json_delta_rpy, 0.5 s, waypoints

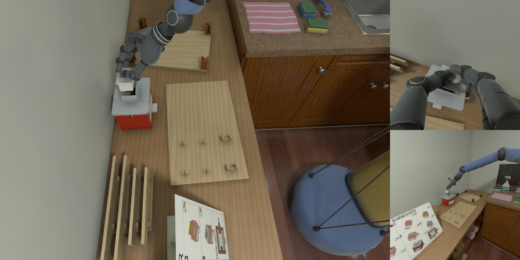R 1103 -437 263, 72 -8 -68, 10 -97 22, 3, tips 0 -15 176, 15 -2 173, -15 23 179. Base. Camera 983 170 843, -11 -50 -86, -98 18 2

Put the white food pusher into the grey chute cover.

{"arm": {"position": {"x": -0.4, "y": 0.6, "z": -5.0}, "rotation": {"roll": 0.1, "pitch": -0.3, "yaw": 0.1}, "grip": 0.00, "thumb": {"thumb_x": 0.0, "thumb_y": 14.0, "thumb_z": -6.0}, "index": {"index_x": 0.0, "index_y": -1.8, "index_z": -1.0}, "middle": {"middle_x": 0.0, "middle_y": -23.0, "middle_z": -9.9}}, "base": {"forward": 0.1, "left": 0.1, "turn_left": 0.0}}
